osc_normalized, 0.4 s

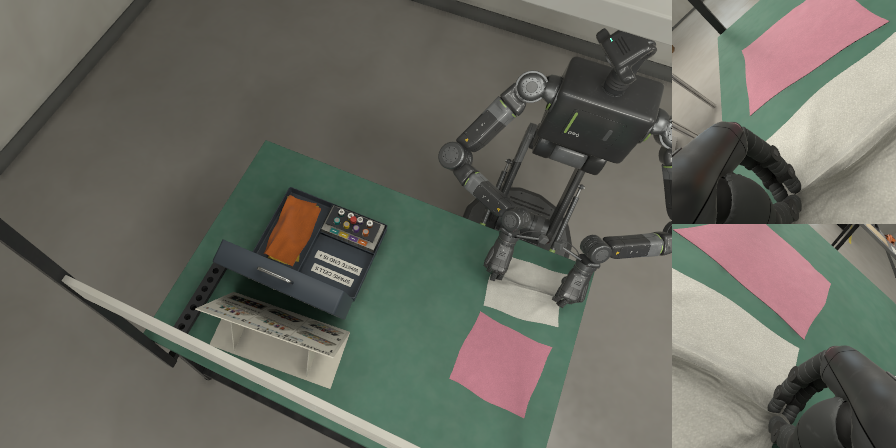R 506 -92 824, 2 3 -100, 100 0 2, 0, tips 16 42 122, 23 56 124, 6 55 123, -10 43 56, -22 41 51. L 505 118 823, 2 -3 -100, -100 0 -2, 0, tips 17 -39 123, 23 -54 125, 6 -54 125, -10 -43 56, -22 -42 51. Base. Camera 1341 -295 2564, -40 -19 -90, -41 91 -1

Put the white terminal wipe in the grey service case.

[0.002, -0.005, 0.055, 0.000, 0.000, 0.000, 1.00, 0.000, 0.000, 0.000, 0.000, 0.000, 0.000, 0.000, 0.000, 0.000, 0.000, 0.000, 0.000, 0.000, 0.000, 0.000, 0.002, 0.003, 0.053, 0.000, 0.000, 0.000, 1.00, 0.000, 0.000, 0.000, 0.000, 0.000, 0.000, 0.000, 0.000, 0.000, 0.000, 0.000, 0.000, 0.000, 0.000, 0.000, 0.000, 0.000, 0.000]
